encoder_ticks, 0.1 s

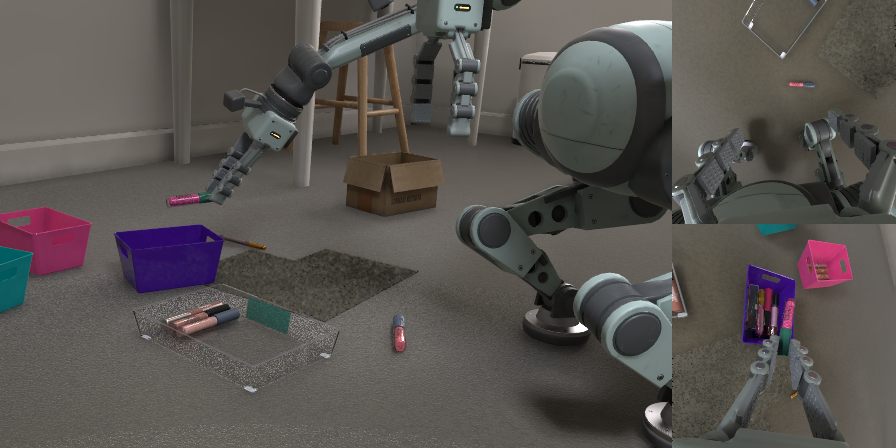R joints 21 32 -33 57 16 -37 8, 636 -419 149, 54 -21 -82, 17 -92 34, 16. L joints 33 6 -67 95 33 -101 70, 400 -79 296, 0 0 -100, 0 -100 0, 116. Torso joints 22. Camera 693 707 391, -21 -94 -25, -98 21 5
2285,2411,1668,2697,2225,1628,2137,16,2421,2117,1285,3124,2423,895,2844,116,22

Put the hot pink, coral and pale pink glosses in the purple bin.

2333,2373,1632,2588,2247,1705,2064,10,2421,2117,1286,3124,2423,895,2844,116,22
